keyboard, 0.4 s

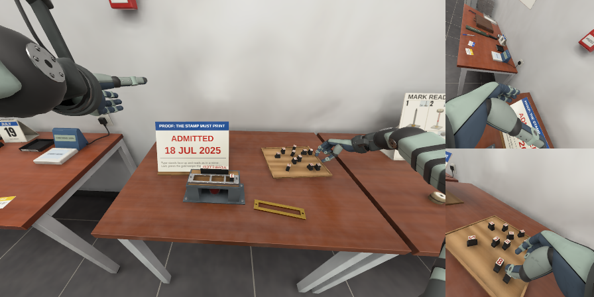R 408 406 465, -51 85 -10, -19 -1 98, 14, tips 13 21 105, 13 59 105, 5 37 62, -8 34 55. L -201 94 320, 38 22 90, 87 -42 -26, 81, tips 13 10 103, 18 -89 104, 3 -89 105, -11 -90 102. Base. Camera 474, 0 61 79, 100 0 0

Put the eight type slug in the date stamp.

R> a3 f1 s1
